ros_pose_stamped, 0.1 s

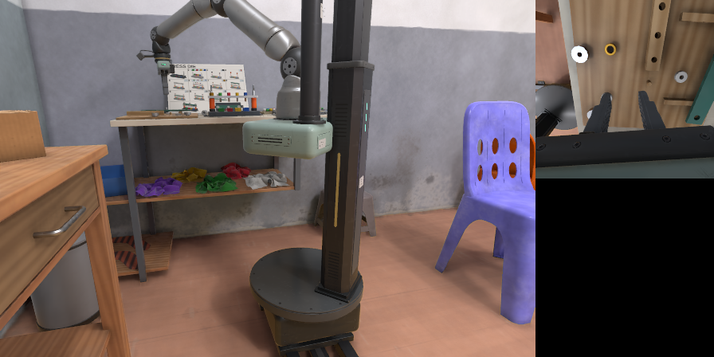R 690 -15 912, 0 -1 -100, 79 -61 0, 36. Base. Camera -402 906 876, 51 -82 -26, -85 -52 -1
pose: {position: {x: 0.6899, y: -0.0146, z: 0.9115}, orientation: {x: 0.897, y: 0.441, z: -0.003, w: 0.001}}
gripper: {position: 0.0359}
base: {forward: 0.0000, left: 0.0000, turn_left: 0.000}

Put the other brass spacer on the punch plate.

pose: {position: {x: 0.7102, y: 0.0214, z: 0.8896}, orientation: {x: 0.891, y: 0.453, z: -0.003, w: 0.001}}
base: {forward: 0.0000, left: 0.0000, turn_left: 0.001}
